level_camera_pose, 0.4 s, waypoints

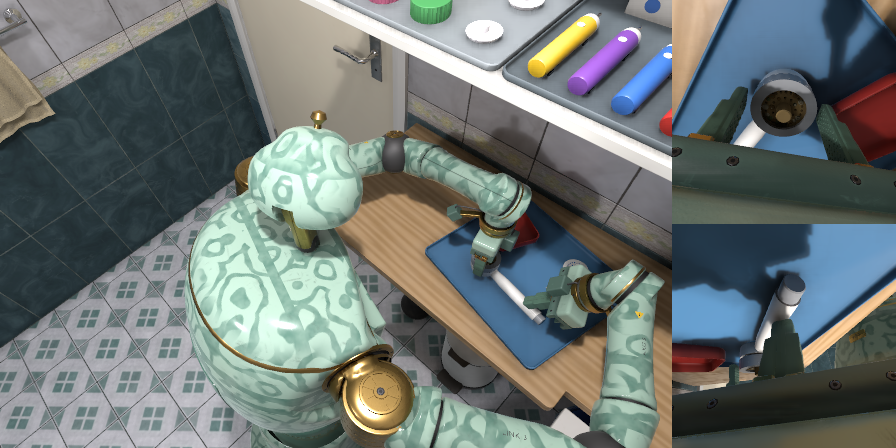R 301 888 401, -51 81 28, -48 1 -88, 0. L 232 886 513, 0 100 0, 56 0 83, 72. Base. Camera 931, -9 81 58, 99 11 0
R575722350449581528452501412000 L558721378500600500556500583072 B500500500

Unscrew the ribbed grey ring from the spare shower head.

R575723350449582528452500412000 L558722378500600500556500583050
